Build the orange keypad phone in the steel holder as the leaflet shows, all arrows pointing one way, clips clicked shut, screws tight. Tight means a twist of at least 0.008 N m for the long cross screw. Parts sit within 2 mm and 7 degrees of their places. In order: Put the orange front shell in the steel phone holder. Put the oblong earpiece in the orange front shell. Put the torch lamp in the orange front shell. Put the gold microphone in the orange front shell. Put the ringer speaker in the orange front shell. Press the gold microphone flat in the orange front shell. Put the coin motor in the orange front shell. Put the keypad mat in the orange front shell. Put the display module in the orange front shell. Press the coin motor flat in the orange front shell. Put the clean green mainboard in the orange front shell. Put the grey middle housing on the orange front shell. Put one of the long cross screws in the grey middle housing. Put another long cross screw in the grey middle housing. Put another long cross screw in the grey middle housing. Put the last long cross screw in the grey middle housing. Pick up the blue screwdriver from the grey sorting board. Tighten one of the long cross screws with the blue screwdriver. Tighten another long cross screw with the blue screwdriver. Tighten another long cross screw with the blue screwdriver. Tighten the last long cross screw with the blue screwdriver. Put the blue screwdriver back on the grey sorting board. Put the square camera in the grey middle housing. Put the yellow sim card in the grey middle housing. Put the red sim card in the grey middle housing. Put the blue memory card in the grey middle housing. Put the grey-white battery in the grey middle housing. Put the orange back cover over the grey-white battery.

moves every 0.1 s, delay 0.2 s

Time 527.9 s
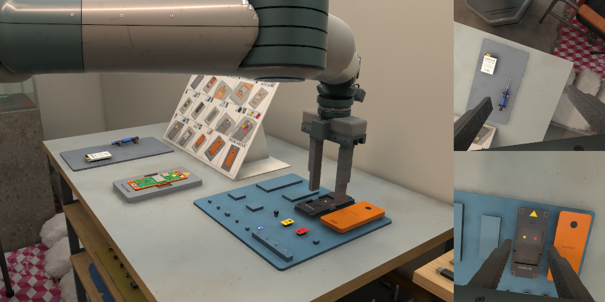C519 R555597446500600500556500417061e516510371 L388543547500600500413500549128e302480541

R499514500
R498509500
hold
hold
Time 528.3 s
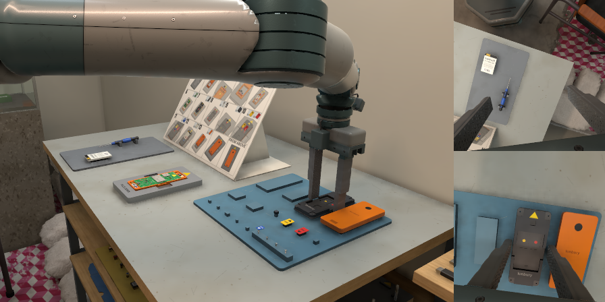C519 R555602446500600500556500417061e516512372 L388544547500600500413500549128e302480541

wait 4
R498498500
hold
hold
hold
R499498500500500500460
R499498500500500500460
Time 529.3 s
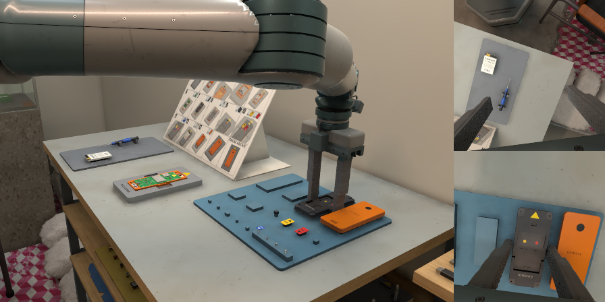C519 R554602446500600500556500417061e516512372 L388543547500600500413500549128e302480541

R499498500500500500490
R499499500500500500490
R499499499500500500490
hold
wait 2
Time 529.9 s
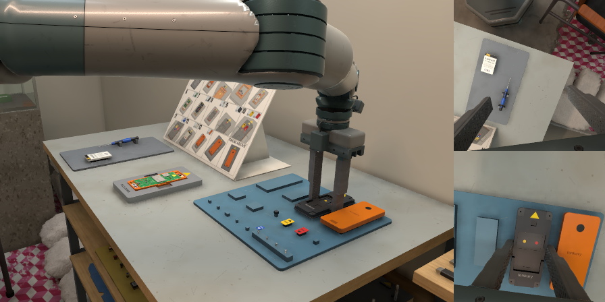C519 R555602446500600500556500417055e516512373 L388544547500600500413500549128e302480541

hold
R497487500
R494474501
R484462505
R471459509
R455467513
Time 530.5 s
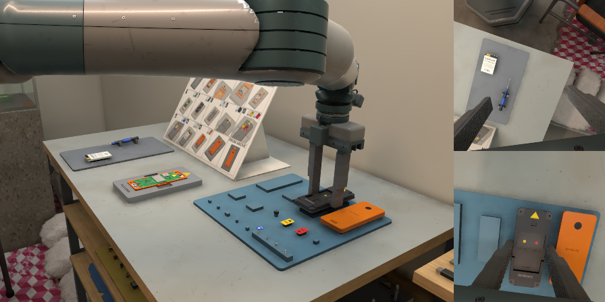C519 R554597447500600500556500417055e516511372 L388544547500600500413500549128e302480541

R443479516e500491503
R436490519e500492506
R434496521
R433498521
